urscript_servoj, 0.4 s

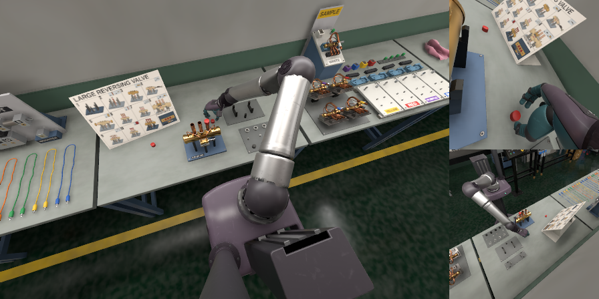R joints 34 69 37 86 3 17 -75, 613 18 39, 0 1 -100, 65 76 0, 38, tips 15 21 124, 24 73 125, 6 73 125, -10 41 66, -22 39 60. Torso joints 813. Base. Camera 4 134 823, 44 -14 -89, -30 -95 0
servoj([0.6018, 1.2048, 0.6507, 1.5026, 0.0588, 0.2999, -1.3174])
rq_move(155)
set_thumb([0.015, 0.021, 0.124])
set_index([0.024, 0.073, 0.125])
set_middle([0.006, 0.073, 0.125])
set_ring([-0.010, 0.041, 0.066])
set_little([-0.022, 0.039, 0.060])
set_torso([0.813])
set_base([0.000, 0.000, 0.0000])

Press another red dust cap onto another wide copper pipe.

servoj([0.6003, 1.2528, 0.6484, 1.4813, 0.0483, 0.2811, -1.3352])
set_thumb([0.015, 0.020, 0.124])
set_index([0.024, 0.074, 0.125])
set_little([-0.021, 0.039, 0.059])
set_base([0.000, 0.000, 0.0001])
